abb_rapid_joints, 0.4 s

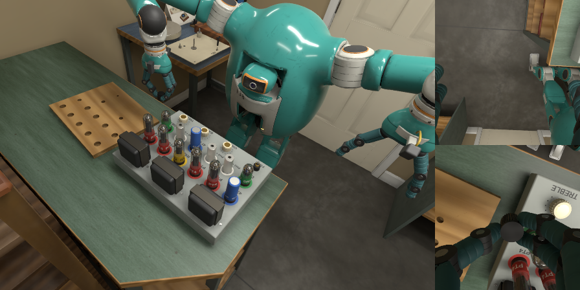R joints 105 82 -82 127 105 -82 -47, 367 -229 146, -2 1 -100, -38 92 1, 13, tips 0 -13 145, 12 18 147, -12 16 146. L joints 101 107 -64 114 -64 104 -56, 342 401 273, 0 0 -100, 0 -100 0, 126, tips 0 75 145, 12 -74 147, -12 -74 147. Torso joints 467. Base. Camera 824 298 650, -59 -35 -73, -61 79 11
T_ROB_R: MoveAbsJ [105.1,82.2,-82.4,126.5,105.4,-82.3,-46.8], vmax, fine, tool0;
T_ROB_R: g_MoveTo 13.1;
T_ROB_R: Set_thumb [0.0,-13.2,145.2];
T_ROB_R: Set_index [11.5,18.2,146.6];
T_ROB_R: Set_middle [-11.5,15.6,146.1];
T_ROB_L: MoveAbsJ [100.6,107.3,-64.2,113.7,-64.5,103.6,-55.9], vmax, fine, tool0;
T_ROB_L: g_MoveTo 126.1;
T_ROB_L: Set_thumb [0.0,75.1,145.4];
T_ROB_L: Set_index [11.5,-74.0,146.6];
T_ROB_L: Set_middle [-11.5,-74.0,146.6];
Set_torso [466.8];
Set_base [0.0,0.0,0.0];

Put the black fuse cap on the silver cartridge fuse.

T_ROB_R: MoveAbsJ [109.8,64.2,-81.7,123.5,106.5,-81.7,-43.6], vmax, fine, tool0;
T_ROB_R: g_MoveTo 0.0;
T_ROB_R: Set_thumb [0.0,-0.8,139.6];
T_ROB_R: Set_index [11.5,6.2,142.6];
T_ROB_R: Set_middle [-11.5,6.7,143.1];
T_ROB_L: MoveAbsJ [100.5,107.3,-64.3,113.7,-64.5,103.5,-56.0], vmax, fine, tool0;
Set_base [0.1,0.0,0.0];
